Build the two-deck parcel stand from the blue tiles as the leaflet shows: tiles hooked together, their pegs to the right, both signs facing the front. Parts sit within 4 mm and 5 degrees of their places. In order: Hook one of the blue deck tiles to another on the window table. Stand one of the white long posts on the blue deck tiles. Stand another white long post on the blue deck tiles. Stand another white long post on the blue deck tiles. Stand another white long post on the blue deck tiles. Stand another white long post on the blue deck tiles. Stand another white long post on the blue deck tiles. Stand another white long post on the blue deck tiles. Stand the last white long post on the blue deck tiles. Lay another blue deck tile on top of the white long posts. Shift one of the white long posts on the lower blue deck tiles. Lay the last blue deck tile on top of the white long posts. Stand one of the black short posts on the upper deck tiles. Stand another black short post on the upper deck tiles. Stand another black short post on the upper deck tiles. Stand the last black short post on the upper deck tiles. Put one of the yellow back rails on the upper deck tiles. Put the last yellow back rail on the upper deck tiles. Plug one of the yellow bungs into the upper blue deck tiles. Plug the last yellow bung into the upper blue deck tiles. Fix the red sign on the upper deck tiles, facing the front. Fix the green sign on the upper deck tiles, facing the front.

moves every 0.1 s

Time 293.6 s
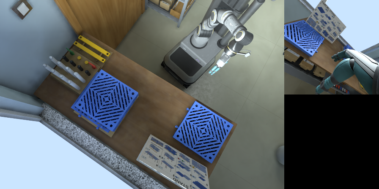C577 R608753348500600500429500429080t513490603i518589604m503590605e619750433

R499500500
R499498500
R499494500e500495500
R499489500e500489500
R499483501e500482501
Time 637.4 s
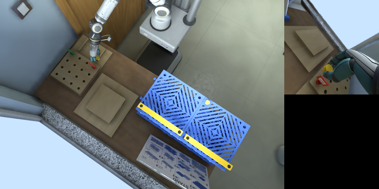C577 R432768370500600500461500408017t514525604i517556605m503553605e491689443

R561479473500485499500t500516495
R561479473500486499500
R561479473500486499500
R561479473500486499500
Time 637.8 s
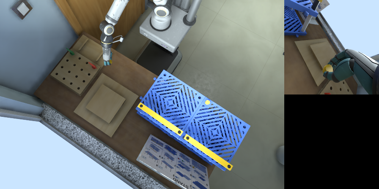C577 R453761361500600500477500403017t514524604i517556605m503553604e501682442

R561479473500485500500
R561479473500485500500
R561480473500486499500
R561482473500486499500
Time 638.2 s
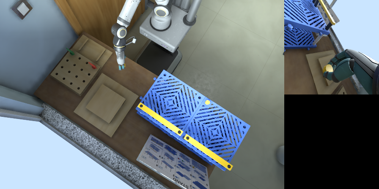C577 R475754352500600500494500400017t514524604i517555605m503553604e512678440

R562484473500486499500
R562487473500486499500
R562490472500486499500
R562494472499486499500t500517494m501496499
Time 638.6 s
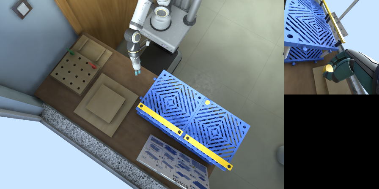C577 R496750343500600501510501401017t514524604i517555605m503553604e519676437

R562496472499485500500
R563498472499485500500
R563499472500485500500
R563500472500486499500
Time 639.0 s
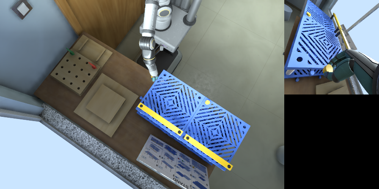C577 R519749334499600500528500404017t513525604i517556605m504554605e517677433

R563500472500486499500
R563500472500485499500
R563500472500485500500
R563500472499485500500
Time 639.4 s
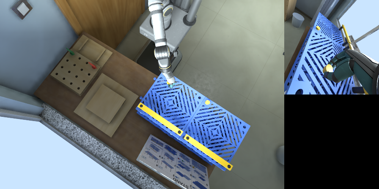C577 R541749324500600501544501410017t513525604i517556605m504554605e514681422

R564500473499485500500
R564499473499485499500
R564499473499485499500
R563499473499486499500
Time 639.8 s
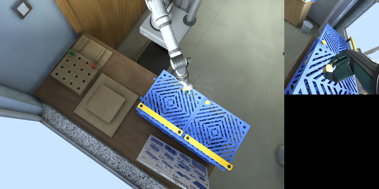C577 R563749315500600501559501420017t513525604i517556605m504554605e516687408

R561500473500486500500
R555504476500488500500
R545509480499490500500
R530517488499493499500
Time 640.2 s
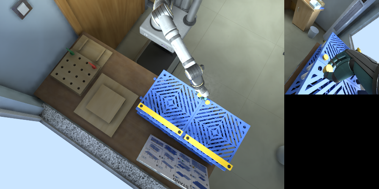C577 R582751307499600501570501429017t513525604i517556605m504554605e524697394

R515521494
R505517498
hold
hold
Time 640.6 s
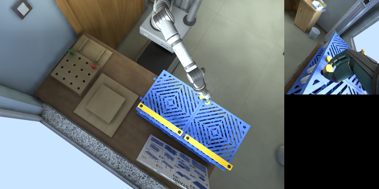C577 R585757306500600501572500430017t513525604i517556605m504554605e526701391

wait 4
R498499501
hold
hold
hold
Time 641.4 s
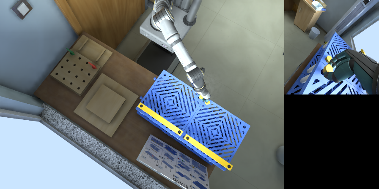C577 R584757306500600500572500430017t513525604i517556605m504554605e526700391

R498501501497500500500
R498504501495500499500
R498508501495500499500
R499511501
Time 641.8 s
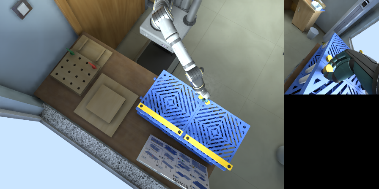C577 R584759306501600496572496430017t513525604i517556605m504554605e525699392

R499509501
hold
hold
hold
R499502500t500512496i500490497m500497499
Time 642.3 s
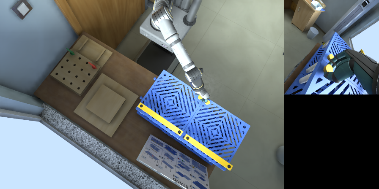C577 R584761306501600496572496430017t513525604i517556605m504554605e525700392

R499505500t500504499i500496499m500499500
R499506500t500499500i500501500m500501500
R499504501t500499500i499502500m500501500
Rt500499500i499502500m500502500
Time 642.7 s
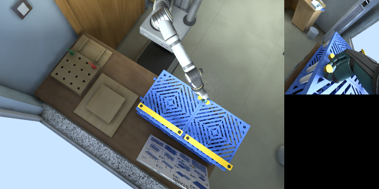C577 R584762306501600496572496430020t512523604i518557605m503555605e525700391

R498500501t500498500i500502500m500502500
R498490500t501493501i500505500m500507500
R499478500t501490501i500507500m500508500
R499469500i500505500m500506500
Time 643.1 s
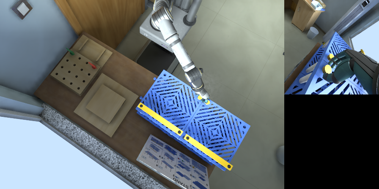C577 R584759306501600496572496430030t513518605i518562605m503561605e525699392

R499469501t500496500i500502500
R499478501
Rt500501500i500499500
hold
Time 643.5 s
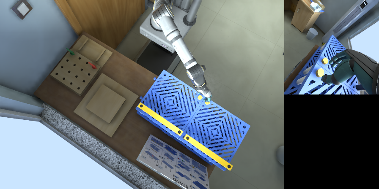C577 R584751306501600495572496430037t513514605i518564605m503564605e525698393

hold
B500499500
B498491500
B494476500
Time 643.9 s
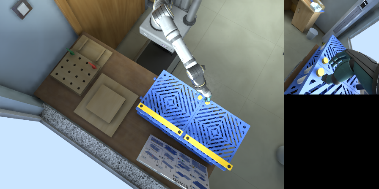C577 R583752307501600496572497430036t513515605i518564605m503564605e525698394

B490461500
B488451500
B487448500
B489452500
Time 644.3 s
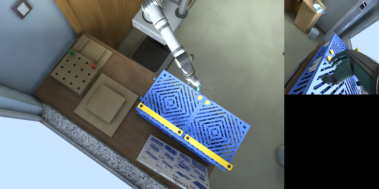C577 R569751323501600495572496430036t513515605i518563605m503564605e512697408

B491464500
B495480500
hold
hold
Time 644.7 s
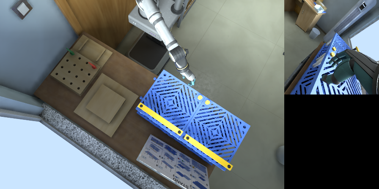C577 R564751329501600495572496430036t513515605i518563605m503564605e505698415

hold
hold
R484499506500504500500t500502500i500498500m500498500
R468499510500507500500t500505500i500495500m500495500
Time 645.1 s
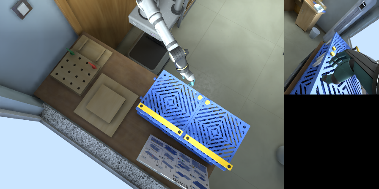C577 R562751329501600496570496429034t513516605i518563605m503563605e505697416

R449499515500512500500t500505500i500495500m500495500
R439499519501514500500t500504499i500497499m500498499
R434499521501516500500t501514497i500491498m500495499
R432499521501517500500t500503500i500497500m500498500
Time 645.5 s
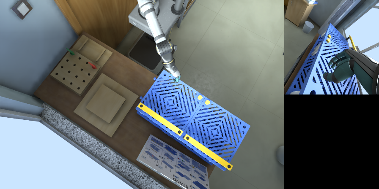C577 R542751335500600496557496418019t514525603i518555604m503558605e498689426

R431499521501517500500t500509498i500493499m500496499
R431499521501517500500t499494501i500503501m500501500
R431500521501517500500t499495501
R431500521501518500500i500505501
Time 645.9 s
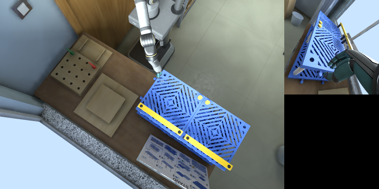C577 R518751342500600496539496408021t513523604i518556605m503557605e494682439

R431500521501519500500
R432499521501519500500
R432499521501519500500
R432499521501520500500
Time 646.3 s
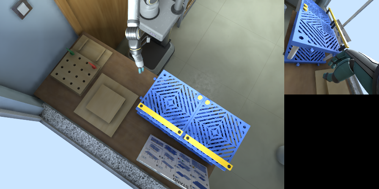C577 R495751349500600497517497402024t512521605i518558605m503558605e494679448

R431500521501520500500
R431500521501520500500
R432503521501519500500
R432506521501519500500
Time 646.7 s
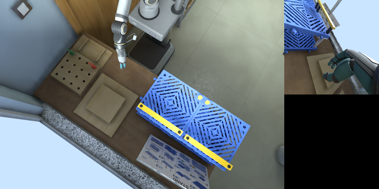C577 R471752355499600498493498400024t512521605i518558605m503558605e494678452

R434513520501518500500
R435521519501517500500
R439530518501516500500
R442536517501515500500
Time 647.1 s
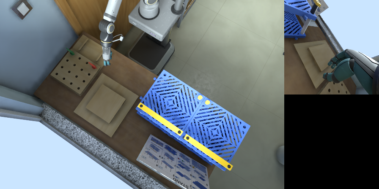C577 R449759362500600499473499404024t512521605i518558605m503558605e488680452

R445541517500514500500
R446542517500513500500
R446543517500513500500
R446543517501513500500
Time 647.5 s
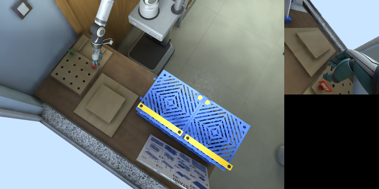C577 R430774367500600499458500409024t512521605i518558605m503558605e477686449

R447543516500513501500
R451542514500512501500
R464541511500509501500
R479537506
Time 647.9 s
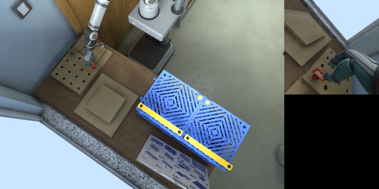C577 R414789372500600500447500415024t512521605i518558605m503558605e468695445

R492525502500502500500
R498512501
hold
hold
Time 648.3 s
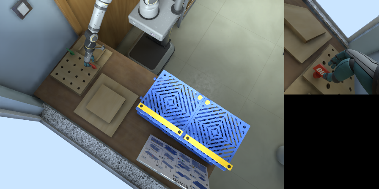C577 R413793372500600500446500416024t512521605i518558605m503558605e465699444

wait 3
R500500499
hold
hold
R501500500
hold
hold
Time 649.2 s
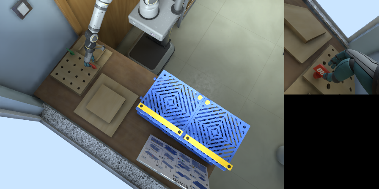C577 R414793372500600500446500416024t512521605i518558605m503558605e465699443

hold
R499506500t500506500i500495500m500496501
R499513499
R499518499t500506500i500495500m500496500
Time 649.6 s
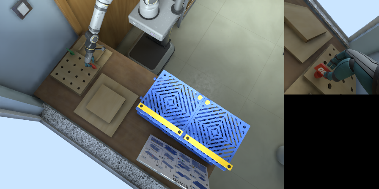C577 R413796372500600500446500416016t513526605i518554605m503555606e464700443

R499517499t500505500i500494500m500494500
R500511499t500505500i500495500m500494500
Rt500505500i500494500m500495500
R500501500t500505500i500494500m500494500
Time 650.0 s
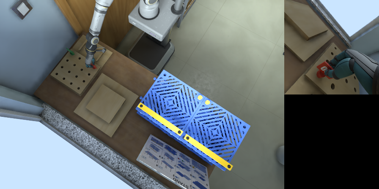C577 R413800372500600500446500416005t513531605i518548606m503549606e463702442

Rt500505500i500494500m500494500
Rt500503500i500497500m500494500
R500498500t501508497i500494497m500498498
R500488500t503523490i499485493m501494496
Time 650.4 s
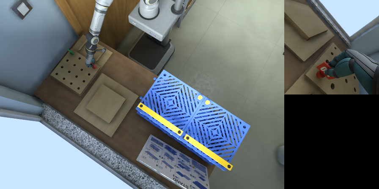C577 R413799372500600500446500416001t513532605i518545606m503546606e463702442

R500474500t505535479i498478487m501490493
R501456499t505537477i497476486m501488493
R504444499i495477487m500486492
R513439497
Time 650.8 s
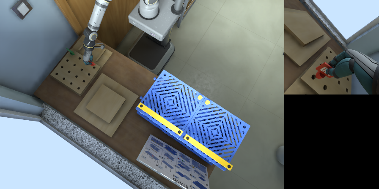C577 R414785371500600500446500416000t511534604i518544605m507547606e467696444

R524441494500500500500t507535478i497476486m498485492
R539450490t508535478
R550459487499500501500
R556467485
